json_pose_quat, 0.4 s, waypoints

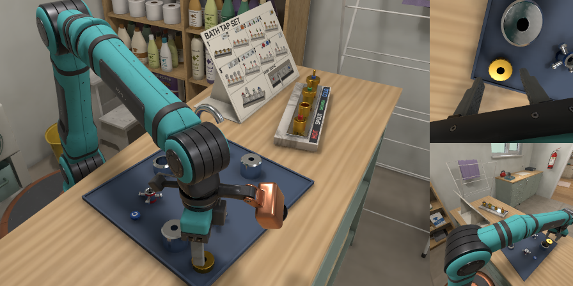R 526 -585 62, 0 0 -100, 15 99 0, 59. Base. Camera 567 -1078 652, -2 82 -58, 100 2 -1
{"arm": {"position": [0.526, -0.585, 0.062], "rotation": [0.001, 0.077, 0.997, 0.002], "gripper": 0.059}, "base": [0.000, 0.000, 0.000]}

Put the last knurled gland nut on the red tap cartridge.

{"arm": {"position": [0.526, -0.585, 0.023], "rotation": [-0.003, 0.075, 0.997, 0.001]}}
